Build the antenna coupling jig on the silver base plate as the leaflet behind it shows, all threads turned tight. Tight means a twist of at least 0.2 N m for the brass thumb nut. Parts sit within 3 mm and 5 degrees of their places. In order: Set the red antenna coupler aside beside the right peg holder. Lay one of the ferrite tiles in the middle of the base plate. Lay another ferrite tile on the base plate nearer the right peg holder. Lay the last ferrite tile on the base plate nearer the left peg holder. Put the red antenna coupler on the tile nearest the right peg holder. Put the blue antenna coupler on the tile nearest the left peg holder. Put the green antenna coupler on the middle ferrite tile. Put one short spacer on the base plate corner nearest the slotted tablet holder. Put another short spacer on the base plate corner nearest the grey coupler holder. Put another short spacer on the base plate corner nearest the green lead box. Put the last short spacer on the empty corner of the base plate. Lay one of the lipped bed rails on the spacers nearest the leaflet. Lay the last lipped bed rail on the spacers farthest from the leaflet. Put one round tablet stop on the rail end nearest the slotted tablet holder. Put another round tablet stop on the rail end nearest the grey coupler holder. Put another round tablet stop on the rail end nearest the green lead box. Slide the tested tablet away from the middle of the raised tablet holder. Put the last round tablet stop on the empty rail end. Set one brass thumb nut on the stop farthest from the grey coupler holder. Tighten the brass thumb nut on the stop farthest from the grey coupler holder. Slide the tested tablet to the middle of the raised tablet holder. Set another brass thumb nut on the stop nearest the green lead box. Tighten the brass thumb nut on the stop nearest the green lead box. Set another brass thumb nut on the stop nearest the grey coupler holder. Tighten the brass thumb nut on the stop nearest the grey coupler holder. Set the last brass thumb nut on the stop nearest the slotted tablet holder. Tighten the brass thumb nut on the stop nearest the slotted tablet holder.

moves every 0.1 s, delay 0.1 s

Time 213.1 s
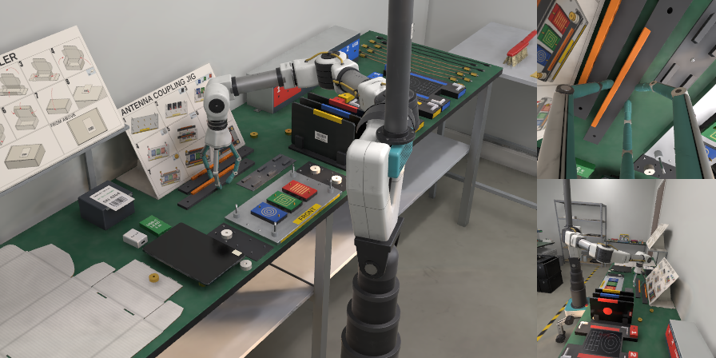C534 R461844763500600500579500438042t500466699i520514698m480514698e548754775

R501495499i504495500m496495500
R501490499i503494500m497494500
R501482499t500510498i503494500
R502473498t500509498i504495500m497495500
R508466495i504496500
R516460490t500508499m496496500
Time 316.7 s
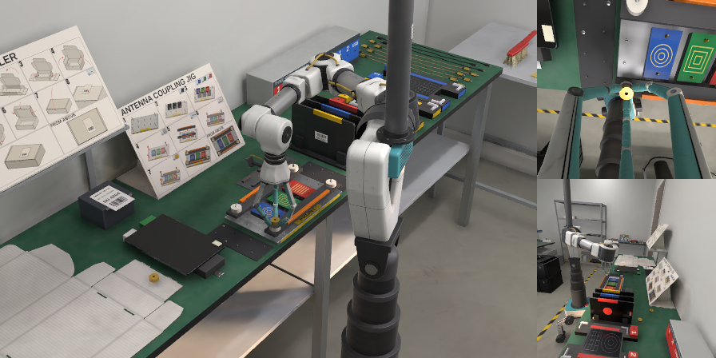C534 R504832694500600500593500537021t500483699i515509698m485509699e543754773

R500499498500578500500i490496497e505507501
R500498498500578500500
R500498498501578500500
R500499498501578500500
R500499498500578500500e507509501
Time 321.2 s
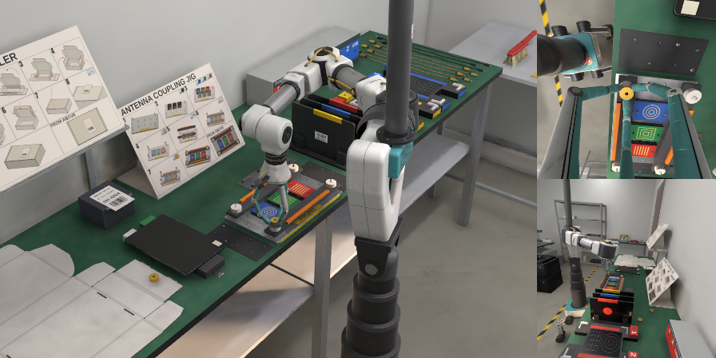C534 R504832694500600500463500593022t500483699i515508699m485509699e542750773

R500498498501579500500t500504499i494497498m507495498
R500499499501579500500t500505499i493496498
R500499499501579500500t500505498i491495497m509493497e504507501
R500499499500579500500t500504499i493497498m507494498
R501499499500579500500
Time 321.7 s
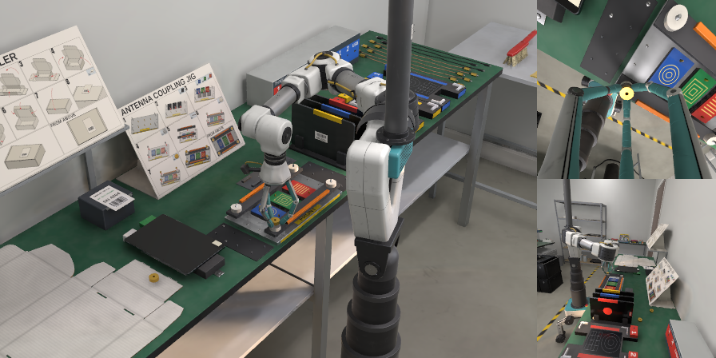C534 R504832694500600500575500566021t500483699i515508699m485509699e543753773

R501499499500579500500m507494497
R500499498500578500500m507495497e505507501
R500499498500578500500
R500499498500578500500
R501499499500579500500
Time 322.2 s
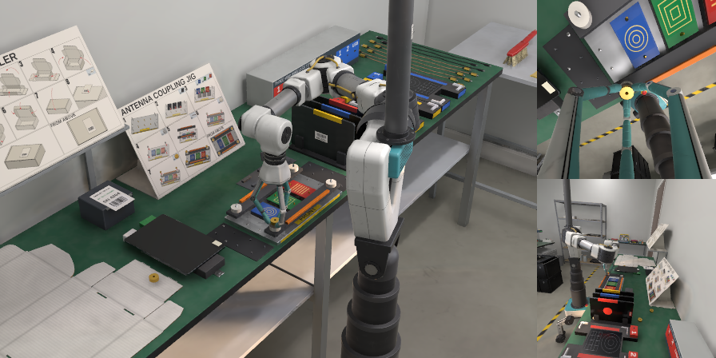C534 R504832694500600500593500463021t500483699i516508699m486509699e544757773

R501499499501579500500e505508501
R501499499501579500500
R501499498500579500500
R501499498500579500500
R501499499500563500500e506506501
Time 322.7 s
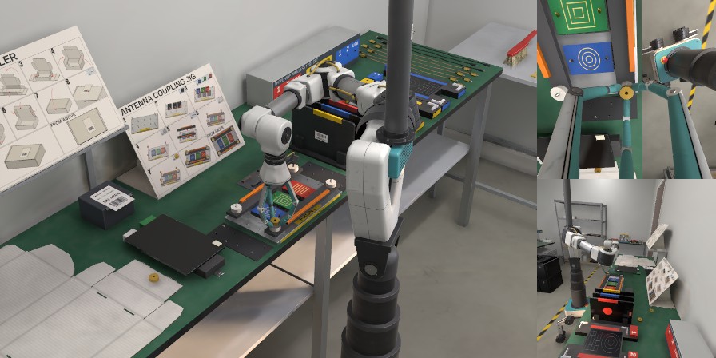C534 R504832694500600500519500402021t500482699i516508699m486509699e544760772

R501499498500539500500
Rt500506498i492498498
R501499498500506500500
hold
Rt500507498i492497497m508495497
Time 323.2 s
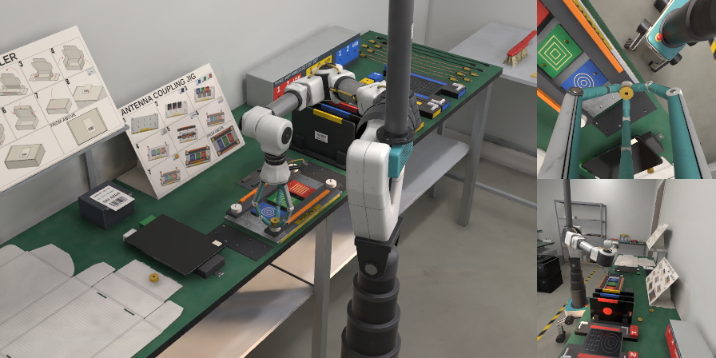C534 R504832694500600500474500403021t500482699i515508699m485508699e545762772

Rt500508498i491496497m510494497
R500498498500494500500t500506498i493497498m507496498
R500498499500473500500t500502499i498499499m502499499
R500499499500450500500t500499500i501500500m500501500
R500499499500432500500t500498500i502501500m499502500
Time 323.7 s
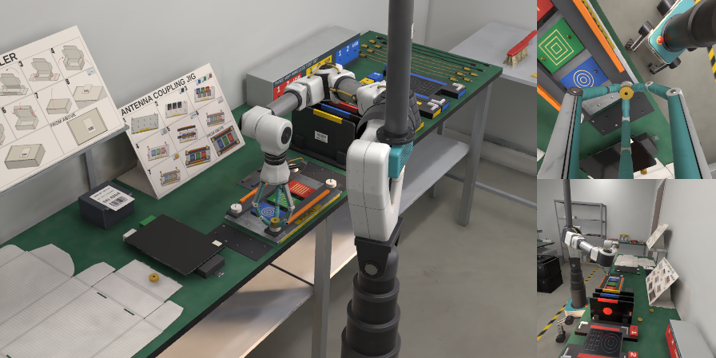C534 R504832694500600500488500401022t500482699i515509699m484508699e545762772

R500499499500425500500t500498500i502500500m499502500e501489503
R500499499500423500500
R500499499500422500500t500499500
R501499499500422500500
R501499499500422500500m499500500e502489503
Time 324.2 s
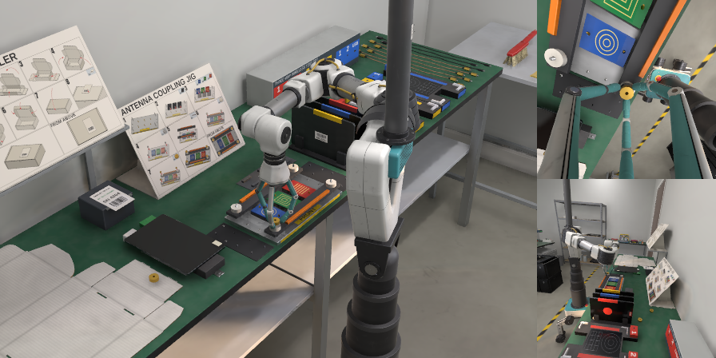C534 R504832694501600500586500449027t500479699i518509699m483510699e544758772

R501499499500422500500
R500499499500422500500i501501500m499501500
R500499498500422500500
R500499498500422500500t500499500e501490502
R501499498500422501500
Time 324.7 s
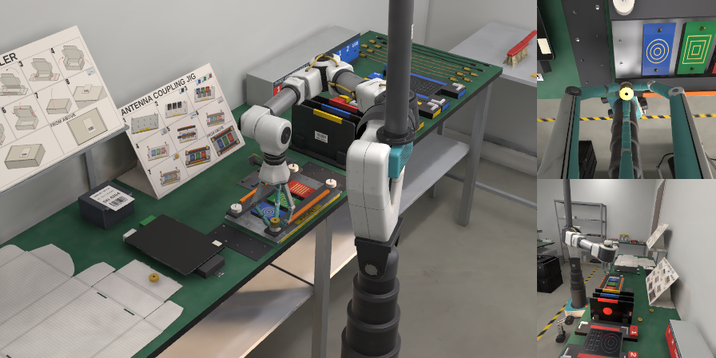C534 R504832694500600500590499544029t500479699i518510699m482510699e543755773

R501498499500422501500
R501499499500422500500
R500499499500422500500e503490503
R500499499500422500500
R501499499500422500500
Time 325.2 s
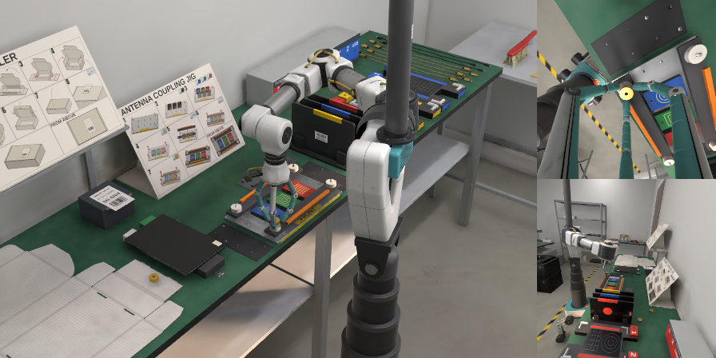C534 R504832694500600500490500600030t500478699i518510699m482511699e542750773

R501499499500422500500
R501499499500422500500
R500499499500422500500e502492501
R500499499500422500500
R500499499500422500500
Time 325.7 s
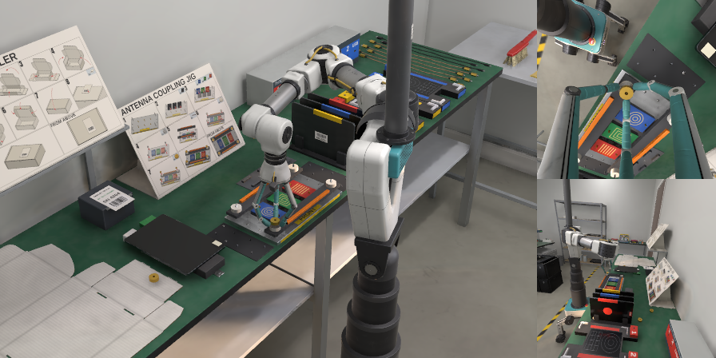C534 R504832694500600500407500537030t500478699i518510699m482511699e542747773

R501499498500422500500t500502500i498499500m503499500
R500499498500422500500t500504500i497498500m504498500e500492500
R500499498501433500500m504498500
R500499499501475500500t500500501i500501500m500499500
R500499499500522500500t500503499i496498499m505497498
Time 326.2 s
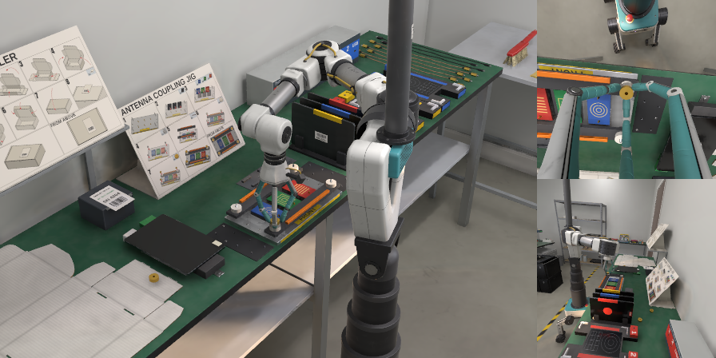C534 R504832694500600500415500448024t500481699i516509699m484509700e541745773

R501499499500558500500t500506498i492496498m509496497
R501499499500573500500t500503499i496498499m504498499e506507502
R501499498500578500500t500504499i494498499m504496499
R500499498500579500500i493498498m505495498
R500499499500579500500t500505499i492498498m506494498e505507501
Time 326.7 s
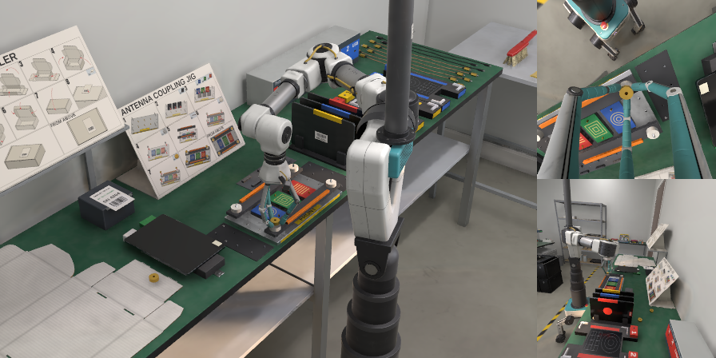C534 R504832694500600500403500524022t500482699i516508699m486509699e542747773

R501499499500579500500m506494497
R501499499500578500500i493499498
R501499499500578500500m506494497e505506501
R501499499500579500500i493499498
R500499498501579500500m506493498
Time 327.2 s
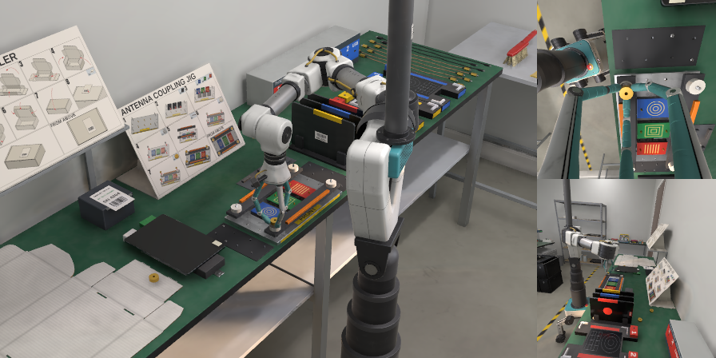C534 R504832694500600500478500598021t500482699i515508699m486509699e543750773

R500499498501579500500
R500499498501579500500e503507501
R501499498500579500500
R500499498500579500500
R501499498500578500500
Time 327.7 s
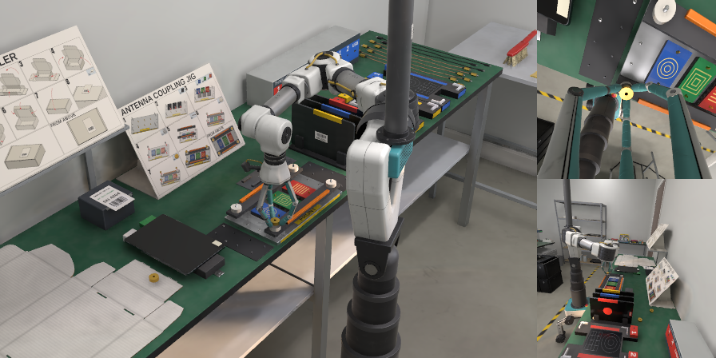C534 R504832694500600500578500563021t500483699i515509699m485509699e543753773

R500499498500578500500t500504498i491498497m508492496e505508501
R500499498500579500500t500505498i490497497m510491496
R500499498500579500500t500506498i488497496
R500499498501579500500m510491496
R500499499501579500500e505507501
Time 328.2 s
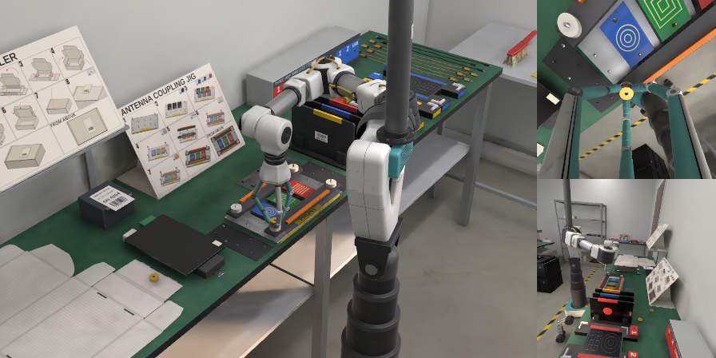C534 R504832694500600500591500459021t500483699i514509699m485508699e544757773

R500499498501579500500
R500499499500579500500
R500499499500579500500
R499499499500567500500t500504499i492498498m507494498e506507501
R499499499500525500500t500501499i498499499m502498499
